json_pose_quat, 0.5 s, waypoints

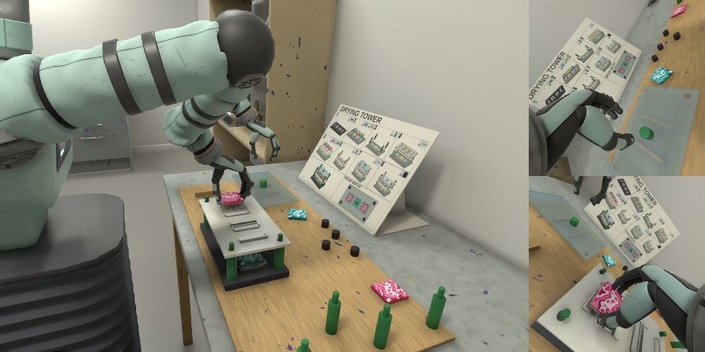R 428 -29 117, 0 -1 -100, 100 0 0, 45, tips 13 9 104, 20 66 105, 5 66 105. L 593 185 131, 0 0 -100, -89 46 0, 37, tips 13 -15 104, 20 -64 105, 5 -64 105. Base. Camera 228 -714 450, 35 86 -37, 93 -37 3
{"right": {"position": [0.428, -0.029, 0.117], "rotation": [0.003, 0.707, 0.707, -0.001], "gripper": 0.045, "thumb": [0.013, 0.009, 0.104], "index": [0.020, 0.066, 0.105], "middle": [0.005, 0.066, 0.105]}, "left": {"position": [0.593, 0.185, 0.131], "rotation": [0.001, -0.519, 0.855, -0.002], "gripper": 0.037, "thumb": [0.013, -0.015, 0.104], "index": [0.020, -0.064, 0.105], "middle": [0.005, -0.064, 0.105]}, "base": [0.000, 0.000, 0.000]}

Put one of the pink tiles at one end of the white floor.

{"right": {"position": [0.428, -0.029, 0.116], "rotation": [0.002, 0.707, 0.708, 0.000], "gripper": 0.030, "thumb": [0.014, 0.029, 0.101], "index": [0.019, 0.055, 0.103], "middle": [0.005, 0.056, 0.103]}, "left": {"position": [0.593, 0.184, 0.132], "rotation": [0.001, -0.519, 0.855, -0.001], "gripper": 0.036, "thumb": [0.013, -0.014, 0.104], "index": [0.020, -0.063, 0.105]}}
